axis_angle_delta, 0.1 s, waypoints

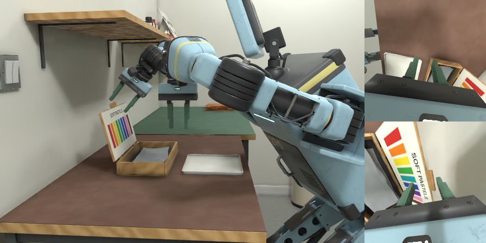R 649 -205 1021, 62 -16 -77, 74 -18 64, 56. L 472 59 981, 0 0 -100, 97 -25 0, 34. Base. Camera 610 1050 1152, -15 -98 -16, -99 15 -2

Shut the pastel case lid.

right position: 1.7 -0.5 -2.1; rotation: -0.73 0.67 0.15 0.1
left position: 0.1 0.0 0.0; rotation: 0.34 -0.94 0.00 0.4
base: 0.0 0.0 0.0
